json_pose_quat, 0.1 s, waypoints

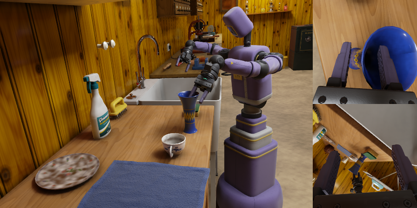R 283 -326 456, 64 29 -71, -77 23 -60, 68. L 623 234 457, 74 15 -65, 42 -86 28, 35. Camera 1198 953 761, -46 -83 -33, -86 51 -9
{"right": {"position": [0.283, -0.326, 0.456], "rotation": [0.366, -0.611, 0.693, -0.111], "gripper": 0.068}, "left": {"position": [0.623, 0.234, 0.457], "rotation": [0.038, 0.870, 0.261, 0.416], "gripper": 0.035}}

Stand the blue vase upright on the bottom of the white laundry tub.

{"right": {"rotation": [0.366, -0.611, 0.693, -0.110]}, "left": {"rotation": [0.036, 0.873, 0.259, 0.411], "gripper": 0.003}}
